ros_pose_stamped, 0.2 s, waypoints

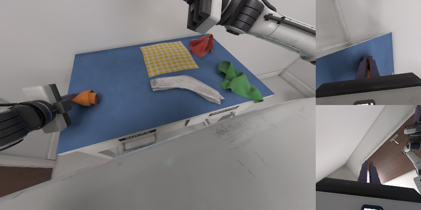R 429 -87 1118, 21 91 35, -78 37 -50, 8. L 482 201 783, 75 -11 -65, 64 -9 76, 10. Base. Head -19 58. Camera 135 -22 1137, 50 -17 -85, -32 -95 0
right_pose: {position: {x: 0.4293, y: -0.0872, z: 1.1182}, orientation: {x: -0.463, y: 0.331, z: 0.315, w: 0.759}}
right_gripper: {position: 0.0078}
left_pose: {position: {x: 0.4820, y: 0.2009, z: 0.7834}, orientation: {x: 0.686, y: 0.595, z: 0.274, w: 0.317}}
left_gripper: {position: 0.0100}
base: {forward: 0.0000, left: 0.0000, turn_left: 0.000}
head: {pan: -0.327, tilt: 1.014}

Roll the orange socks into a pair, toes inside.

right_pose: {position: {x: 0.4065, y: -0.0829, z: 1.1035}, orientation: {x: -0.589, y: 0.180, z: 0.125, w: 0.778}}
right_gripper: {position: 0.0089}
left_pose: {position: {x: 0.4820, y: 0.2009, z: 0.7837}, orientation: {x: 0.686, y: 0.594, z: 0.275, w: 0.318}}
left_gripper: {position: 0.0076}
base: {forward: -0.0001, left: 0.0000, turn_left: 0.000}
